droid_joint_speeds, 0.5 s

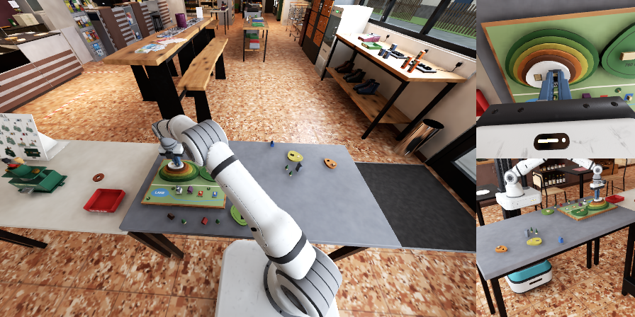R joints -49 57 61 0 61 47, 522 527 103, 0 0 -100, 3 -100 0, 7. Torso joints 556. Base. Camera 2 157 746, 67 6 -74, 9 -100 0

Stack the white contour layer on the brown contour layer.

[0.00, -0.02, 0.01, 0.00, 0.01, 0.00, 0.80, 0.000, 0.000, 0.000, 0.000]
